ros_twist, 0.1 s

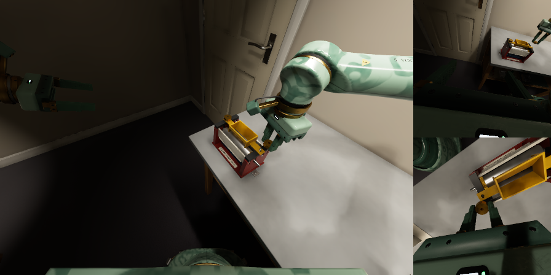R 429 -187 163, -1 -1 -100, 96 29 -1, 27. L 538 353 250, 47 -77 -44, -86 -52 0, 110. Base. Head 0 50. Camera 178 0 486, 64 0 -77, 0 -100 0

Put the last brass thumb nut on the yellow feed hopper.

right_twist: {linear: {x: 0.006, y: 0.051, z: -0.021}, angular: {x: 0.00, y: 0.00, z: 0.00}}
right_gripper: {position: 0.018}
left_twist: {linear: {x: 0.000, y: 0.000, z: 0.000}, angular: {x: 0.00, y: 0.00, z: 0.00}}
left_gripper: {position: 0.110}
cmd_vel: {linear: {x: 0.000, y: 0.000}, angular: {z: 0.00}}
head: {pan: 0.00, tilt: 0.00}
